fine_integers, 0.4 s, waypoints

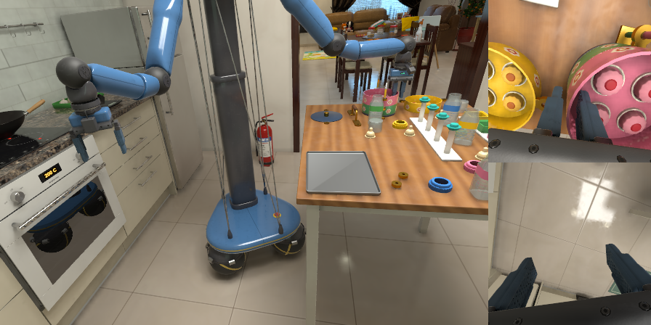R 491 -524 201, 0 0 -100, 0 100 0, 94. L 232 739 83, 0 0 -100, -50 -87 1, 22. Base. Camera 1304 -317 519, -85 21 -48, 29 95 -10
49077,-52440,20059,0,-31409,2,9400,23152,73888,8330,30323,-8033,-46,2168,0,0,0

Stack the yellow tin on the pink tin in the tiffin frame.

49067,-52456,20067,0,-31413,0,9400,23153,73957,13870,30327,-8031,-46,2168,5,12,2
